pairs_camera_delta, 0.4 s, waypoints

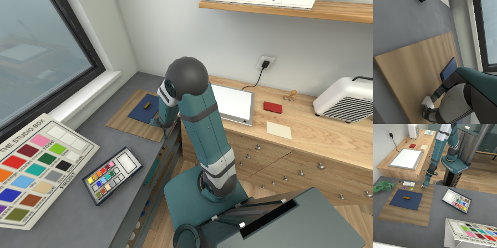R -171 6 842, 19 13 97, -96 -18 22, 7, tips 15 30 125, 15 62 126, 6 43 73. Base. Camera 710, 0 -59 -81

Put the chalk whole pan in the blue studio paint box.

position x=+0 y=+3 z=+1 rotation rx=+18.7 ry=-5.5 rz=-13.1 grip=-2 thumb thumb_x=+0 thumb_y=+1 thumb_z=+0 index index_x=+0 index_y=-1 index_z=+0 middle middle_x=+0 middle_y=+0 middle_z=+0
